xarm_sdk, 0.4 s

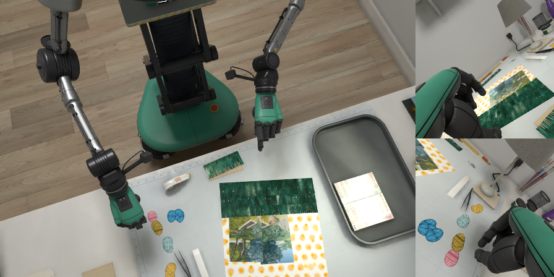R 584 -268 99, 12 2 -99, 99 9 12, 0, tips 15 37 124, 17 56 126, 6 43 75, -10 40 66, -22 39 60. L 488 127 141, 51 -17 -84, -80 26 -54, 38, tips 15 -11 124, 15 -83 125, 6 -44 74, -10 -41 66, -21 -39 59. Camera 738 -115 1048, -31 10 -94, 32 95 0
right.set_servo_cartesian([584.0, -267.6, 98.6, 173.0, -0.4, 95.2])
right.set_gripper_position(0)
right.move_thumb(15.3, 37.4, 124.3)
right.move_index(16.6, 55.6, 125.7)
right.move_middle(6.0, 43.4, 74.5)
right.move_ring(-10.1, 40.3, 66.2)
right.move_little(-21.6, 39.1, 59.5)
left.set_servo_cartesian([488.1, 126.8, 141.4, -147.4, -0.3, -108.3])
left.set_gripper_position(335)
left.move_thumb(15.2, -10.5, 124.5)
left.move_index(15.4, -83.2, 125.2)
left.move_middle(6.1, -43.6, 74.1)
left.move_ring(-9.8, -40.5, 65.8)
left.move_little(-21.1, -39.1, 59.4)

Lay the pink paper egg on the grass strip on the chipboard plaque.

right.set_servo_cartesian([600.8, -256.5, 75.7, 182.5, -0.2, 95.2])
right.move_thumb(15.4, 37.4, 124.4)
right.move_middle(6.0, 43.3, 75.0)
right.move_ring(-10.2, 39.9, 65.5)
right.move_little(-21.4, 39.1, 59.5)
left.set_servo_cartesian([487.9, 126.7, 141.5, -147.4, -0.4, -108.3])
left.set_gripper_position(334)
left.move_thumb(15.3, -10.5, 124.5)
left.move_index(15.4, -83.3, 125.2)
left.move_middle(6.1, -43.6, 74.2)
left.move_ring(-9.8, -40.6, 65.9)
left.move_little(-20.8, -39.0, 59.4)
